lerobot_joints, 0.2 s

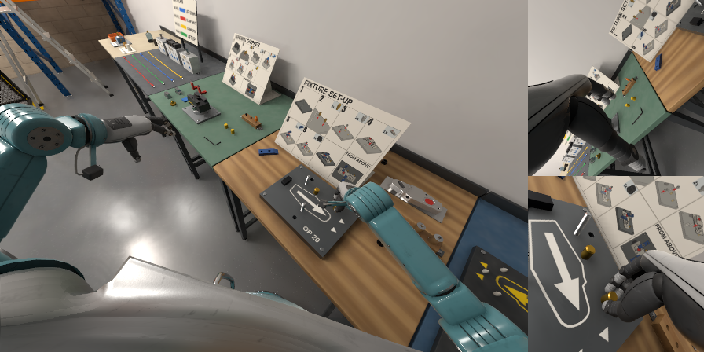R joints 27 25 -44 111 6 -87 51, 460 -144 46, -1 -2 -100, 100 -7 -1, 11, tips 15 33 124, 24 59 126, 7 59 125. L joints -18 54 39 132 63 -66 -15, 399 418 242, 36 18 -91, -85 46 -25, 96, tips 15 12 123, 21 -106 124, 4 -106 125. Torso joints 405. Base. Camera 112 20 576, 60 16 -78, 26 -97 0
{"right_j1.pos": 27.3, "right_j2.pos": 24.9, "right_j3.pos": -44.1, "right_j4.pos": 111.2, "right_j5.pos": 6.1, "right_j6.pos": -87.3, "right_j7.pos": 50.8, "right_grip.pos": 12, "right_thumb_x.pos": 14.9, "right_thumb_y.pos": 32.6, "right_thumb_z.pos": 123.8, "right_index_x.pos": 23.8, "right_index_y.pos": 58.8, "right_index_z.pos": 125.7, "right_middle_x.pos": 6.5, "right_middle_y.pos": 58.5, "right_middle_z.pos": 125.5, "left_j1.pos": -18.0, "left_j2.pos": 53.9, "left_j3.pos": 38.9, "left_j4.pos": 132.4, "left_j5.pos": 62.8, "left_j6.pos": -66.3, "left_j7.pos": -14.5, "left_grip.pos": 100, "left_thumb_x.pos": 15.1, "left_thumb_y.pos": 12.0, "left_thumb_z.pos": 123.1, "left_index_x.pos": 21.2, "left_index_y.pos": -105.6, "left_index_z.pos": 124.2, "left_middle_x.pos": 4.1, "left_middle_y.pos": -106.2, "left_middle_z.pos": 125.3, "t1.pos": 405.5, "forward.pos": 0.0, "left.pos": 0.0, "turn_left.pos": 0.0}

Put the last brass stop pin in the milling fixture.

{"right_j1.pos": 27.3, "right_j2.pos": 24.9, "right_j3.pos": -44.2, "right_j4.pos": 111.1, "right_j5.pos": 6.1, "right_j6.pos": -87.3, "right_j7.pos": 50.9, "right_grip.pos": 14, "right_thumb_x.pos": 14.9, "right_thumb_y.pos": 32.4, "right_thumb_z.pos": 123.7, "right_index_x.pos": 23.8, "right_index_y.pos": 60.8, "right_index_z.pos": 125.7, "right_middle_x.pos": 6.5, "right_middle_y.pos": 60.5, "right_middle_z.pos": 125.5, "left_j1.pos": -18.1, "left_j2.pos": 53.9, "left_j3.pos": 38.9, "left_j4.pos": 132.4, "left_j5.pos": 62.8, "left_j6.pos": -66.4, "left_j7.pos": -14.5, "left_grip.pos": 100, "left_thumb_x.pos": 15.1, "left_thumb_y.pos": 11.9, "left_thumb_z.pos": 123.1, "left_index_x.pos": 21.2, "left_index_y.pos": -105.6, "left_index_z.pos": 124.3, "left_middle_x.pos": 4.1, "left_middle_y.pos": -106.1, "left_middle_z.pos": 125.3, "t1.pos": 405.4, "forward.pos": 0.3, "left.pos": 0.1, "turn_left.pos": 0.0}
